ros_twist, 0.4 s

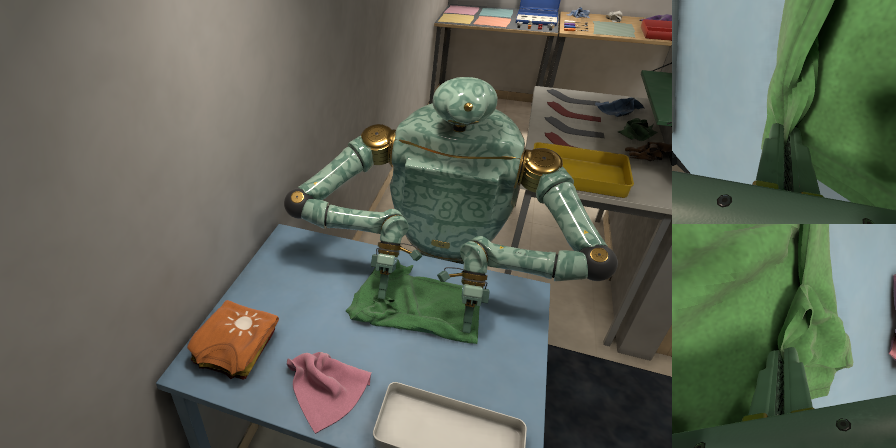R 423 -119 30, 58 5 -81, 81 8 59, 3. L 463 134 26, 58 6 -81, -81 -8 -58, 3. Base. Camera 1438 135 1072, -75 -29 -60, -35 94 -2

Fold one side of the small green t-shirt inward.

right_twist: {linear: {x: 0.019, y: 0.001, z: 0.015}, angular: {x: 0.01, y: 0.00, z: 0.00}}
right_gripper: {position: 0.024}
left_twist: {linear: {x: 0.019, y: 0.001, z: 0.015}, angular: {x: 0.00, y: 0.00, z: 0.00}}
left_gripper: {position: 0.024}
cmd_vel: {linear: {x: 0.000, y: 0.000}, angular: {z: 0.000}}
